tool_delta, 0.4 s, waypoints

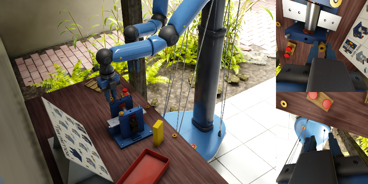R -78 814 1316, 0 100 0, -86 0 52, 35. L -182 785 1020, 0 100 0, -83 0 -56, 21. Base. Camera 1778, -4 60 80, 100 7 0

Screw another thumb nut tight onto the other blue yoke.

R500500500 L501499513501500500495 B500500500
